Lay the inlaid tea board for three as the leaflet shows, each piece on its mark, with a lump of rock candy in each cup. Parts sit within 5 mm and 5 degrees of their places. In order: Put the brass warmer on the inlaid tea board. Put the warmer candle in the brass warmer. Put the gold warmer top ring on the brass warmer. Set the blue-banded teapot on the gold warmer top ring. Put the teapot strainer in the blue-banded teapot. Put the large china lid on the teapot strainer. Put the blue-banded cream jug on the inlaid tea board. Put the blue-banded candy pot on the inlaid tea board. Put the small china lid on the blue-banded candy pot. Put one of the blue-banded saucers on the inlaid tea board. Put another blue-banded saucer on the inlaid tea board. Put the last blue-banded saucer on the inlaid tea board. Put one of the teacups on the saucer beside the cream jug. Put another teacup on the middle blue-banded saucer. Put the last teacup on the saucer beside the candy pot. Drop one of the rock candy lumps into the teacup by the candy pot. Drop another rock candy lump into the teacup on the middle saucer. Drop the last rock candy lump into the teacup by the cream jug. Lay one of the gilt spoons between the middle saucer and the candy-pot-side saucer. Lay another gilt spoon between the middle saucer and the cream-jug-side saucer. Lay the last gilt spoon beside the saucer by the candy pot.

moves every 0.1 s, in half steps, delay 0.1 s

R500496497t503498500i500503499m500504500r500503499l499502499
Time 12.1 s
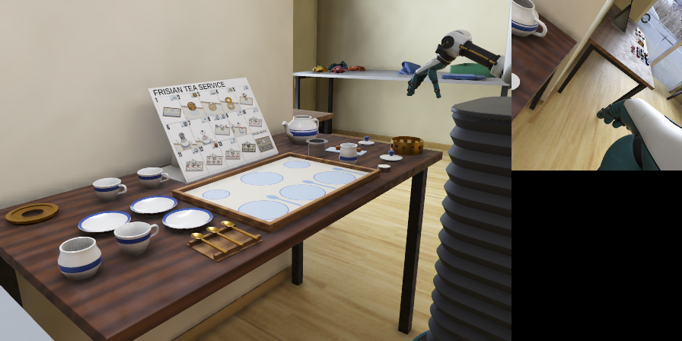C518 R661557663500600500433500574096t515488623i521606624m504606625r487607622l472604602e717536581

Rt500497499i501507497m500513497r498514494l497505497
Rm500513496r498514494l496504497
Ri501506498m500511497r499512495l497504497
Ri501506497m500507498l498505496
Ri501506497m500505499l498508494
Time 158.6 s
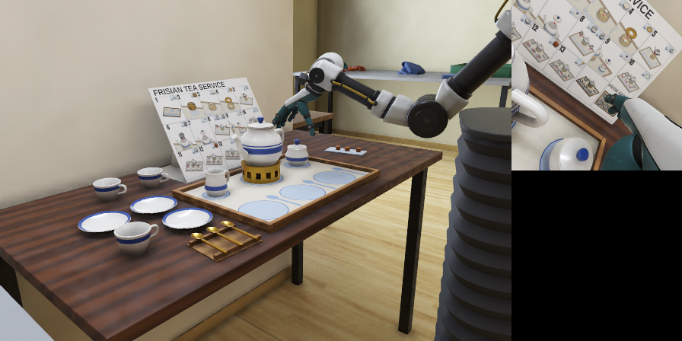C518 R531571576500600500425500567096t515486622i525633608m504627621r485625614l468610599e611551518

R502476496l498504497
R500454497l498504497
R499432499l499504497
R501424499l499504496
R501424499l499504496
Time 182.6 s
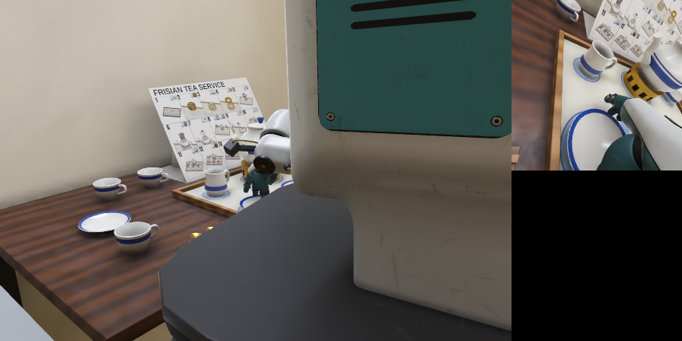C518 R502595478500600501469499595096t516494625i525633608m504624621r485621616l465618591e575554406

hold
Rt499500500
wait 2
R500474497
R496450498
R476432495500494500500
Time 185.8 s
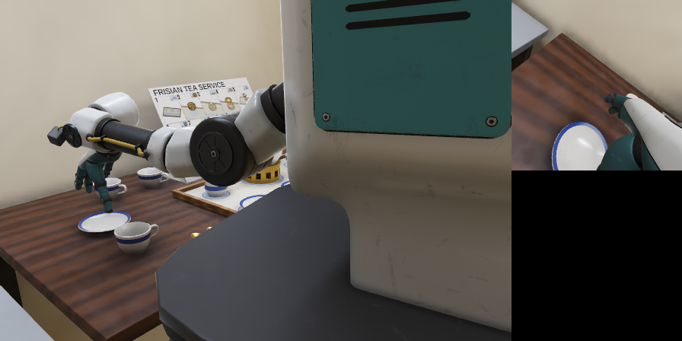C518 R415585462500600500433500574096t516493625i525633608m504627620r485625614l465618591e494538394

R501556499
R501548499
R503536497
R500518497
hold
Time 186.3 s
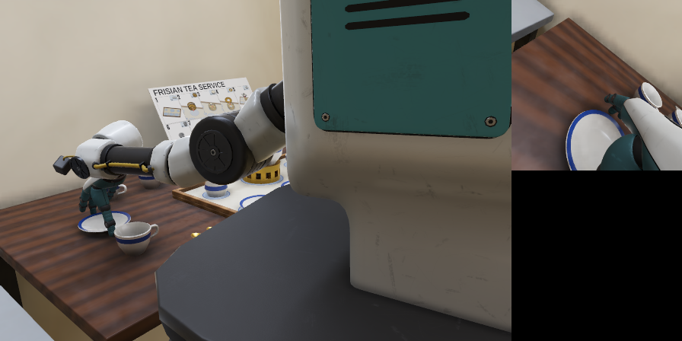C518 R415598462500600500433500574096t516493625i525633608m504627620r485625614l465618591e494538395

R500496497
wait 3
Rt498499499m500494502r501495503
Rt496499499
Rt495514502m500494502r501495503
Rt498510502m500494502r501495502
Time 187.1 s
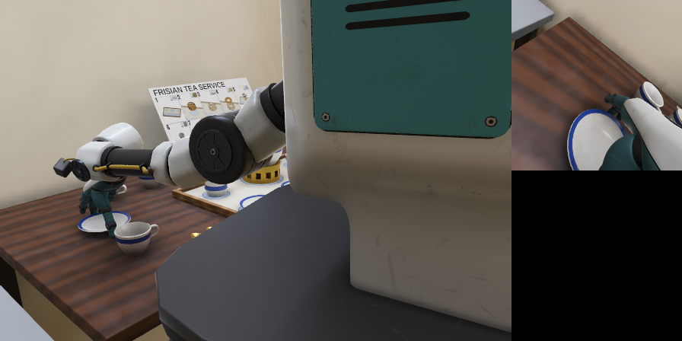C518 R415598462500600500433500574096t514492624i525633608m504622622r486621616l465618591e494538395

Rt501510503m500494502r501495502
Rt503510502r501495502
Rm501494502r501495502
Rt501510502r501495502
Rt500510502
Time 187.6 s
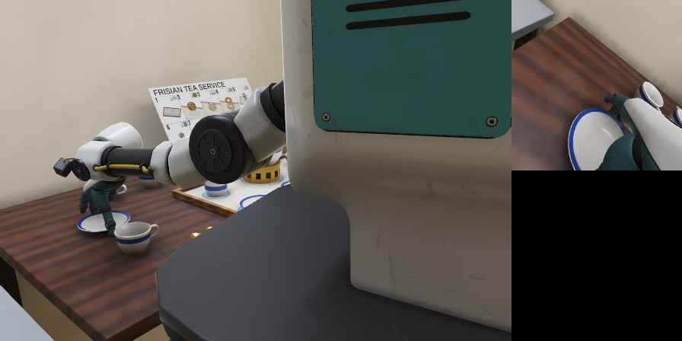C518 R415598462500600500433500574096t514500626i525633608m504620623r487617618l465618591e494538395

Rt499510502
Rt497512502
hold
hold
R501482499
R503464497
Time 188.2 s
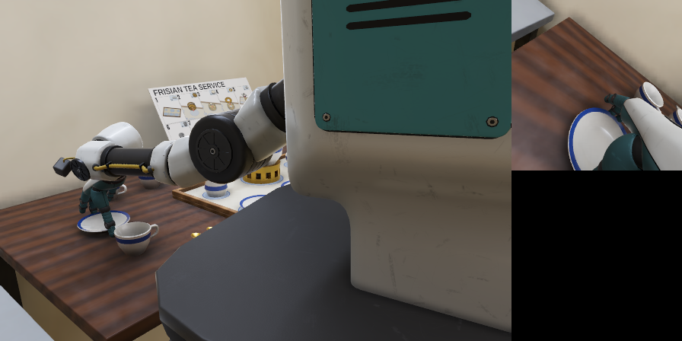C518 R415598462500600500433500574096t512499626i525633608m504619623r487617618l465618591e494538395

R504438499501494501500
R509420497501490501500
R525406503500486500500
R542404507500484500500
R569420514500482500500
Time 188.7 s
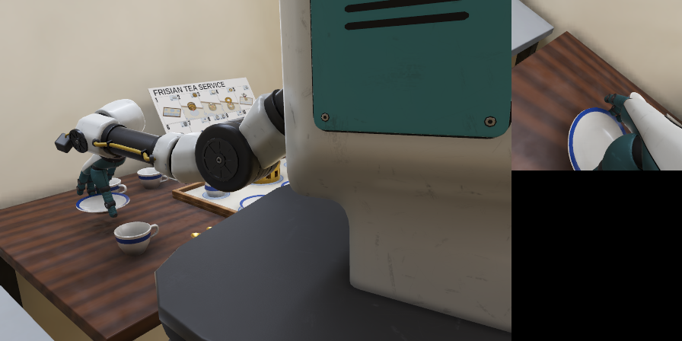C518 R417584462499600500429499571096t512500626i525633608m504620623r487617618l465618591e496541394

R589440518500482500500
R603464521499482499500
R608480521499482499500
R610492522499482499500
R610496522499482499500
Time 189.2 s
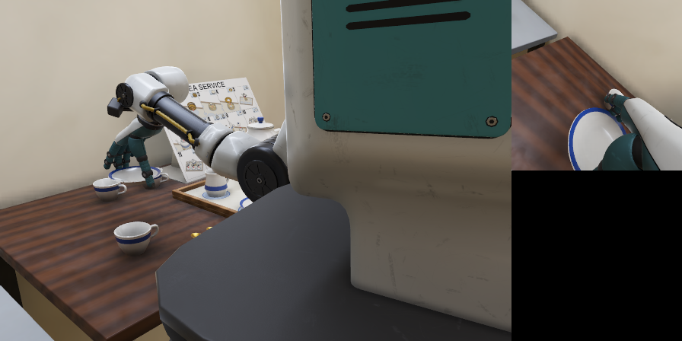C518 R438572467499600501419499559096t512500626i525633608m504620623r487617618l465618591e512550401

R606496521500482500500
R599496519500484500500
R585496516500486500500
R568496513499488499500
R539496507
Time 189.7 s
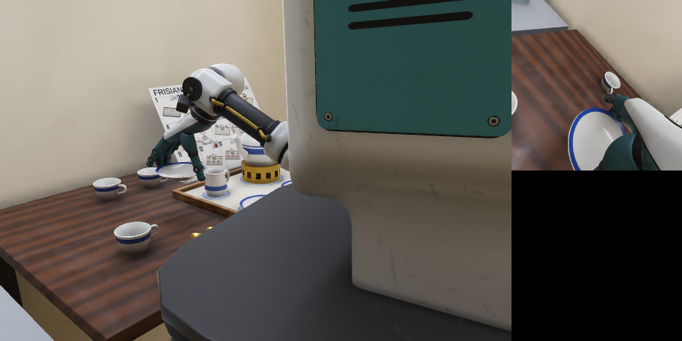C518 R462572472500600501412499547096t512500626i525633608m504620623r487617618l465618591e539553412

R516496502
hold
hold
B500498497
B500494487
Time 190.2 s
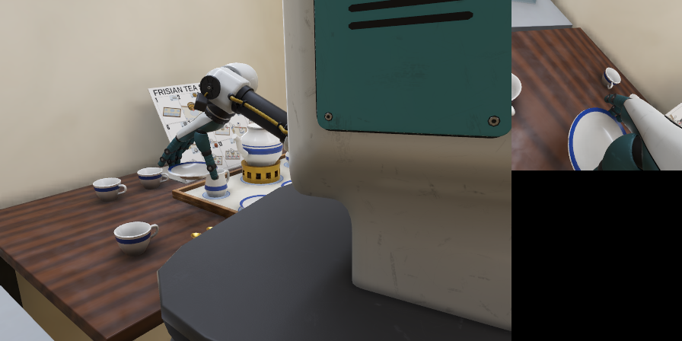C518 R467572473500600500410500545096t512500626i525633608m504620623r487617618l465618591e545552415

B501487472
B501481456
B501475444
B500470434
B500466427
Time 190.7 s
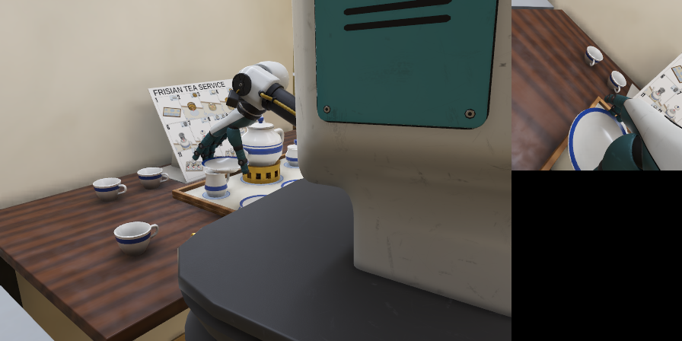C518 R488572486500600500416500555096t512500626i525633608m504620623r487617618l465618591e560551419

B500465423
B500465423
B500467425
B500470432
B500474442
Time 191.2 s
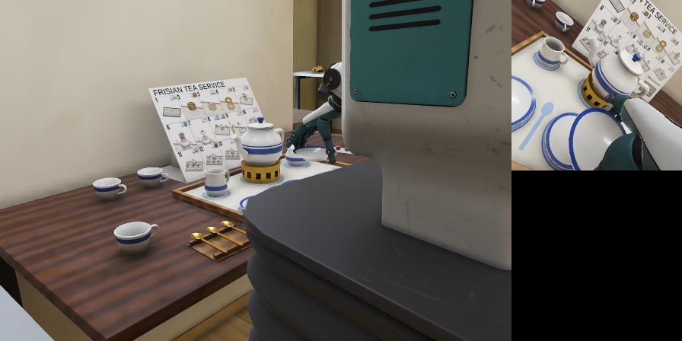C518 R543572506500600500434500575096t512500626i525633608m504620623r487617618l465618591e594552423

B501479455
B501485468
B501492483
hold
hold
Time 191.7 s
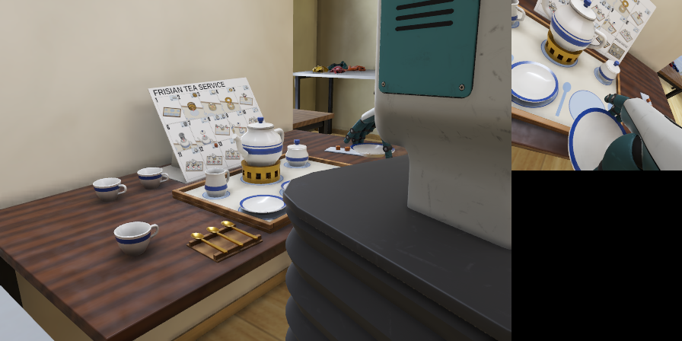C518 R575572511500600500445500584096t512500626i525633608m504620623r487617618l465618591e613552421

hold
hold
hold
R488504514500510500500
R471512530500518500500
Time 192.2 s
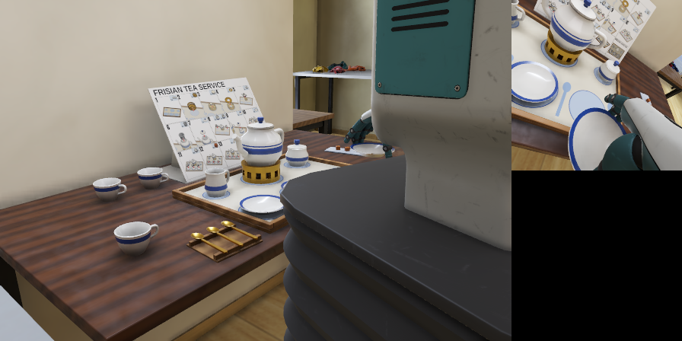C518 R575572511500600500445500584096t512500626i525633608m504620623r487617618l465618591e613552421

R455522546500528500500
R451526555501532499500
R448530558503536500500
R448528558503536500500
R448528558501536499500
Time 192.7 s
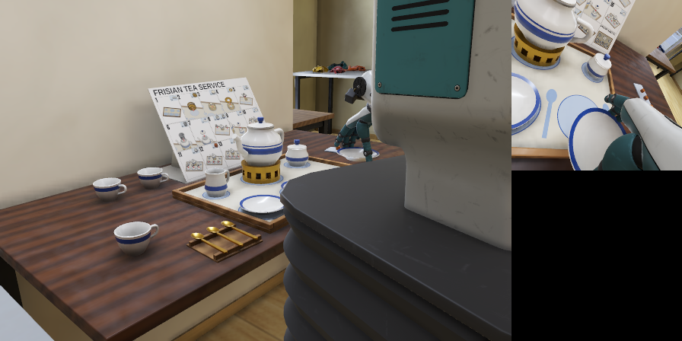C518 R566578522500600499465500594096t512500626i525633608m504620623r487617618l465618591e594551426

R449526560501536499500
R454524553501532499500
R461520543503526500500
R474510525503516500500
hold
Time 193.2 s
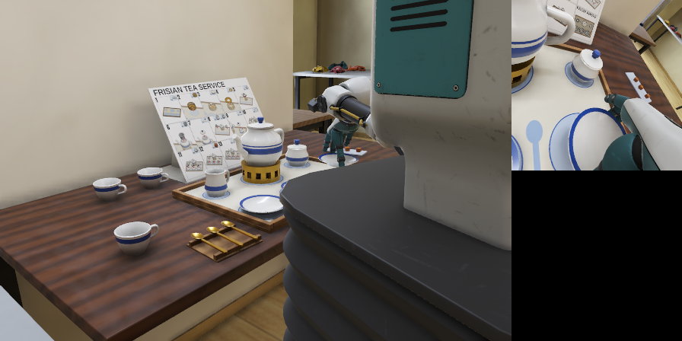C518 R555585536500600499491501600096t512500626i525633608m504620623r487617618l465618591e575541434

hold
hold
hold
hold
R499518496
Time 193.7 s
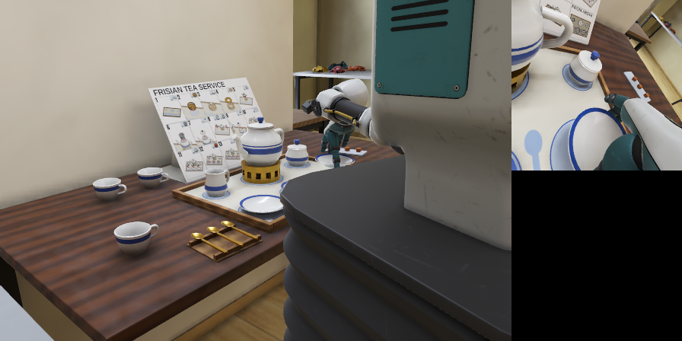C518 R553586537500600500494500600096t512500626i525633608m504620623r487617618l465618591e573540434

R499538493
R500548492
R500536494
R499518496
R499504496
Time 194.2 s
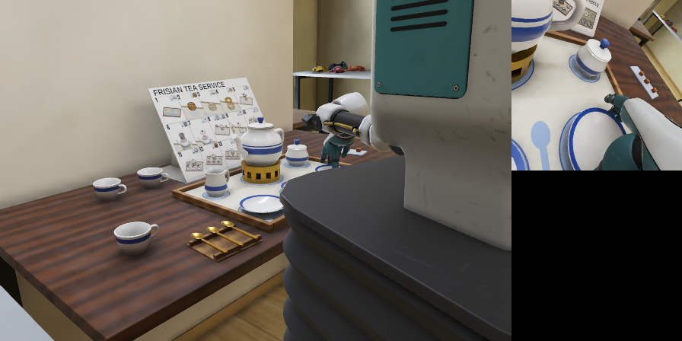C518 R553595536500600500494500600096t512500626i525633608m504620623r487617618l465618591e573540434

hold
hold
hold
hold
R503494497
hold
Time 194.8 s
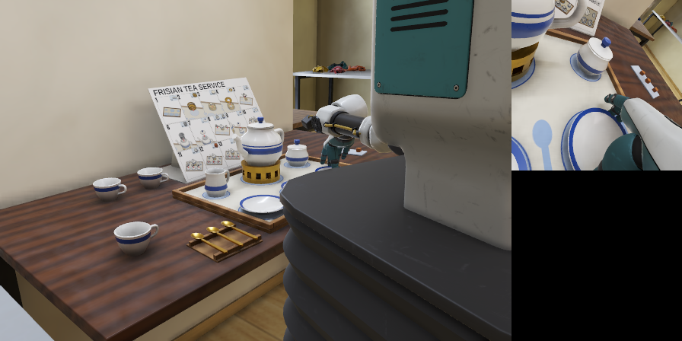C518 R553595536500600500494500600096t512500626i525633608m504620623r487617618l465618591e573540434

hold
hold
Rt505494499m500505498r499505497
Rt504489497
Rt504487497m500506498r499505497
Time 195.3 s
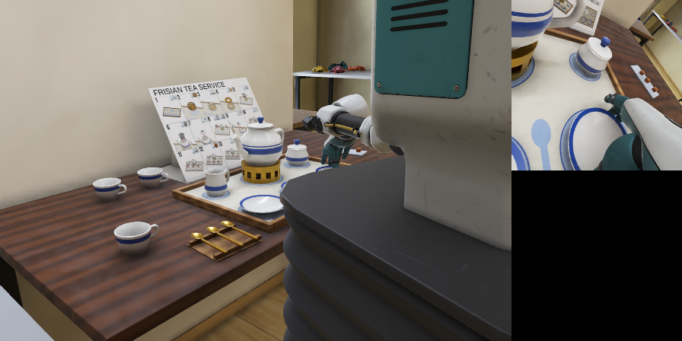C518 R554595536500600500494500600096t513499626i525633608m504620622r487618617l465618591e573541434

Rt504493498m500504498r499504498
Rt501498500m500502500r500501500
Rt499499500m500501500r500501500
Rt497499500
Rt498498499r500501500
hold
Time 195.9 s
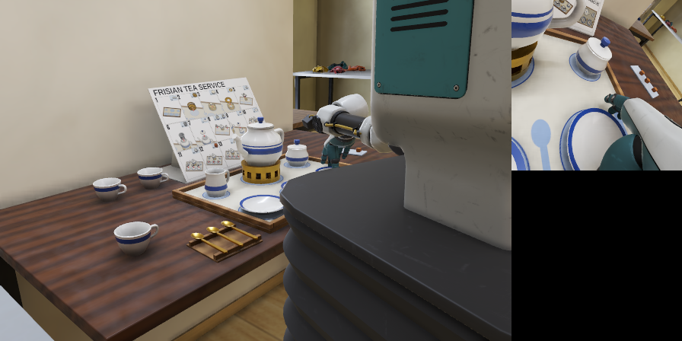C518 R554595536500600500494500600096t516488623i525633608m504627620r486624614l465618591e573541434

hold
R499482496
R499466496
R500454497
R500454497
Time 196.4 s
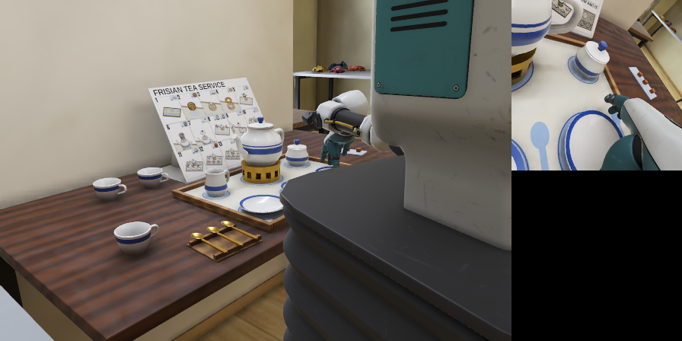C518 R553592536500600500494500600096t515486622i525633608m504627620r486625614l465618591e573541433

R500468497
hold
hold
R499496499
hold
hold
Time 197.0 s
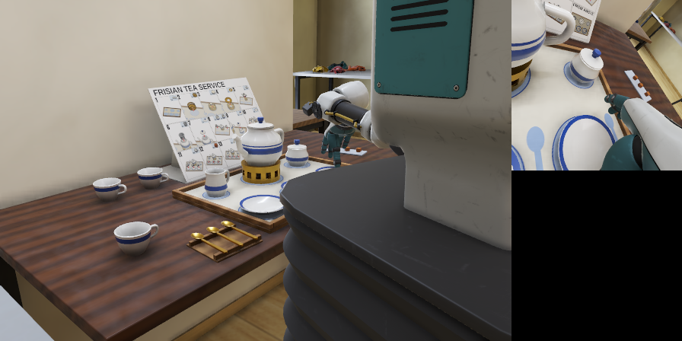C518 R554587536500600500494500600096t515486622i525633608m504627620r486625614l465618591e574541433

Ri500499501
Ri500493506m501497502r500491504l500499501
Rt500501500i499485510m501490503r501456506l503479512
Rt500501501i499483511m502484504r503422480l509443510
Ri499481510m502484503r504430451l513426481
Rm501489502r502463451l509446457
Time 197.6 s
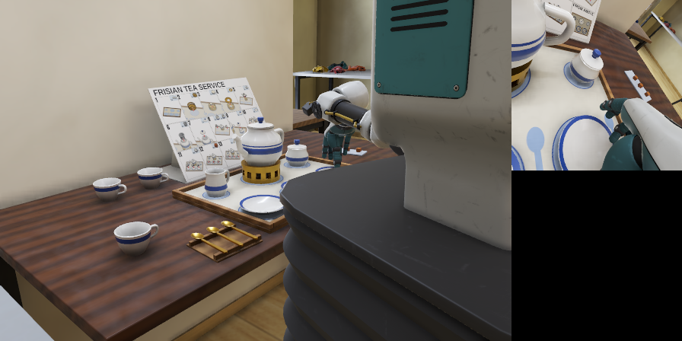C518 R554587536500600500494500600096t515487623i524619618m505617623r488576619l469593605e574541434

Ri500492504r501492474l504478463
Rl501498481
Rr500501495l501500494
R501484499500502500500t500509502i500494501m500495500
R503462500500504500500i500495501
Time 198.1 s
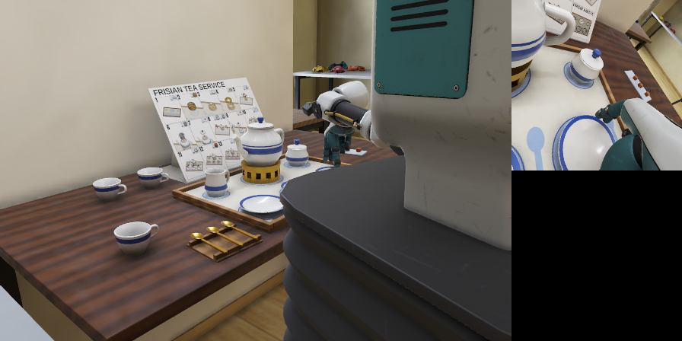C518 R554587536500600500494500600096t515488623i524604625m506606625r490539570l479539561e574541434

R504434504500508500500i500497500m500495500
R506412506501512499500i500502499m500495500
R507398507501514499500
R508390509500514500500
R510390507500514500500t500499500i501507498
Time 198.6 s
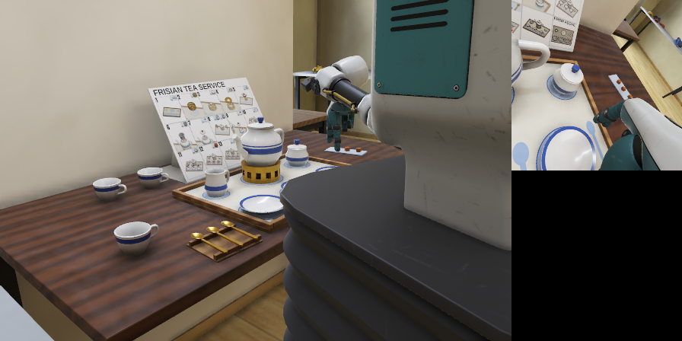C518 R555570538500600501503499600085t516496625i523595627m506598625r490540566l479539560e573538436

R510394507500514500500t500505501i500505499m500497500r500500499l500501499
R507408504500512500500t499500499i501504498m501500500
R506420506500510500500i500501499m500501500
R503442503499508499500t500497499i500499499m500501500
R503468500i500498500
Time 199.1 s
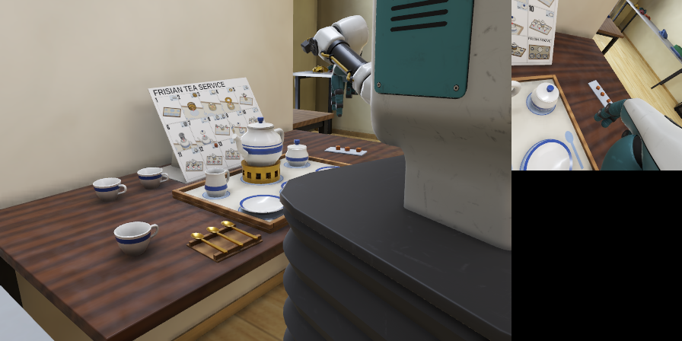C518 R557548540500600501513500599086t515497624i524599626m506597625r490540566l479540559e571529442

hold
hold
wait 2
B502501506
B505502517
B509503530
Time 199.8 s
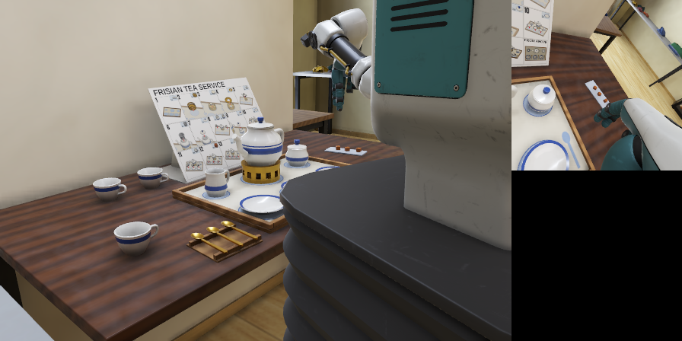C518 R557546540500600500514500599086t515496624i524597626m506597625r490540566l479540559e569526443

B513504542
B516506553
B519507562
B521508570
R499494496 B523509576
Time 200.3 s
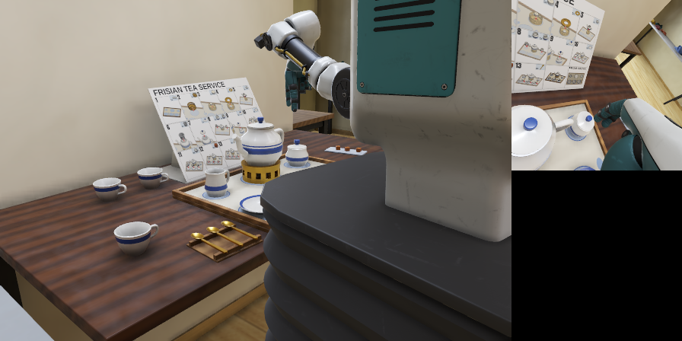C518 R520546543500600500498500600086t515496624i524597626m506597625r490540566l479540559e548526449

B524510580
B525510582
B524510581
B524509580
B523509576
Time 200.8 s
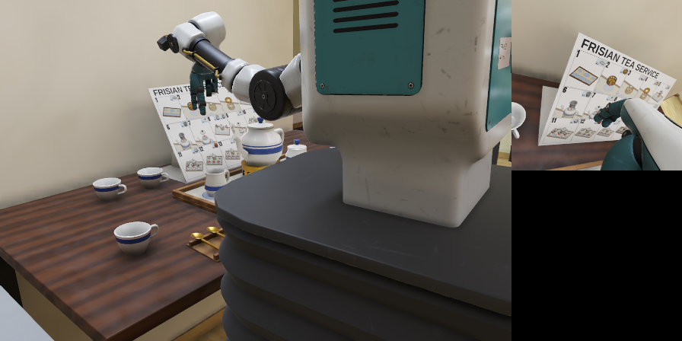C518 R456546533500600500470500596086t515496624i524597626m506597625r490540566l479540559e510526451

B521508570
B518507561
B515506552
B512505541
B509503528
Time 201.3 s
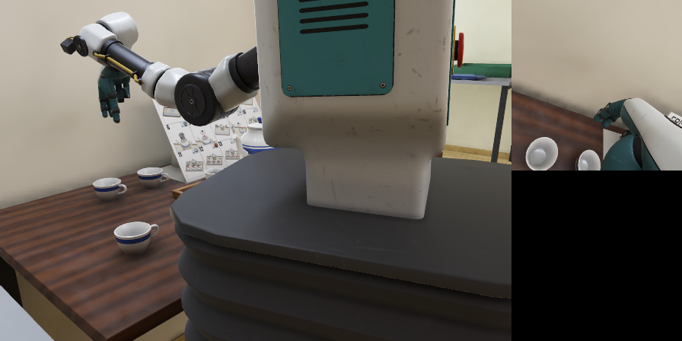C518 R407546511501600500449500586086t515496624i524597626m506597625r490540566l479540559e478526444

B505501515
hold
hold
hold
hold
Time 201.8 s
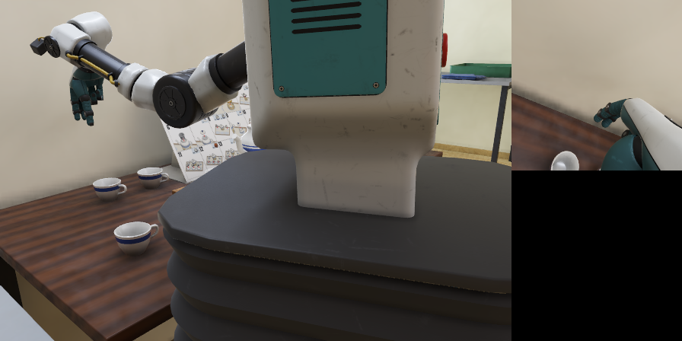C518 R397546505500600500444500583086t515496624i524597626m506597625r490540566l479540559e471526441

hold
hold
hold
hold
R507518502
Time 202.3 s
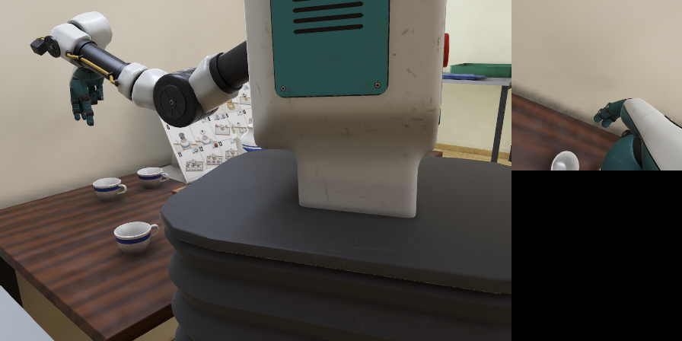C518 R397546505500600500444500583086t515496624i524597626m506597625r490540566l479540559e471526441

R511542506500502500500
R517568512
R518580516500504500500
R519586517
R519584515501504501500
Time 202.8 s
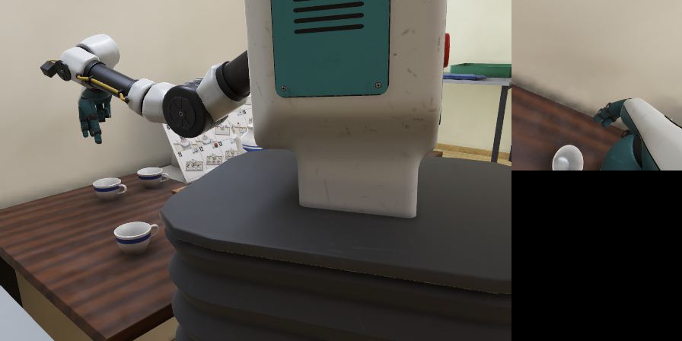C518 R399557507501600500445500584086t515496624i524597626m506597625r490540566l479540559e475531442

R518572513
R515560510500504500500
R508532506500502500500
R506512500
hold
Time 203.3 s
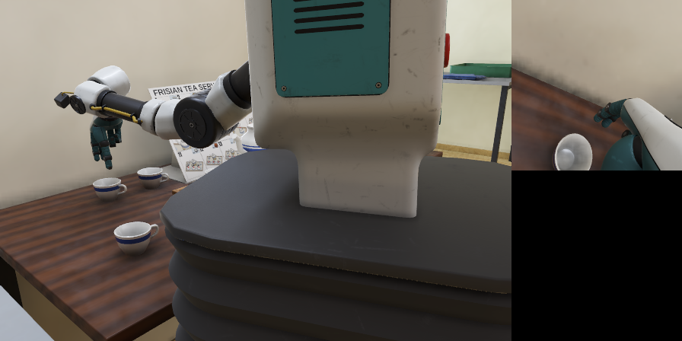C518 R402575511500600500448501585086t515496624i524597626m506597625r490540566l479540559e479536442

hold
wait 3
R500494497
hold
R499496496
hold
